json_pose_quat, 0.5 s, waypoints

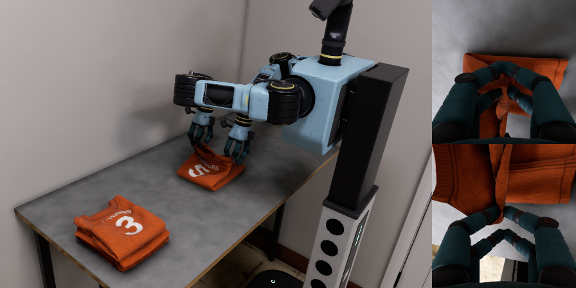R 300 64 91, 0 22 -98, 0 -98 -22, 0, tips 19 -10 130, 19 6 128, -19 4 128, -19 -5 128. L 472 65 92, 0 22 -98, 0 -98 -22, 0, tips 19 4 131, 19 -5 132, -19 -6 130, -19 10 129. Base. Camera -323 1072 747, 51 -73 -45, -79 -61 8
{"right": {"position": [0.300, 0.064, 0.091], "rotation": [0.108, -0.994, 0.000, 0.001], "gripper": 0.000, "thumb": [0.019, -0.010, 0.130], "index": [0.019, 0.006, 0.128], "middle": [-0.019, 0.004, 0.128], "ring": [-0.019, -0.005, 0.128]}, "left": {"position": [0.472, 0.065, 0.092], "rotation": [0.111, -0.994, 0.000, -0.002], "gripper": 0.000, "thumb": [0.019, 0.004, 0.131], "index": [0.019, -0.005, 0.132], "middle": [-0.019, -0.006, 0.130], "ring": [-0.019, 0.010, 0.129]}, "base": [0.000, 0.000, 0.000]}

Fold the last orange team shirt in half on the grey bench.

{"right": {"position": [0.302, 0.036, 0.080], "rotation": [0.153, -0.988, 0.000, 0.000], "thumb": [0.019, 0.016, 0.114], "index": [0.019, -0.028, 0.102], "middle": [-0.019, -0.027, 0.102], "ring": [-0.019, 0.027, 0.102]}, "left": {"position": [0.474, 0.036, 0.079], "rotation": [0.156, -0.988, -0.001, -0.003], "thumb": [0.019, -0.024, 0.110], "index": [0.019, 0.036, 0.097], "middle": [-0.019, 0.030, 0.101], "ring": [-0.019, -0.026, 0.103]}}
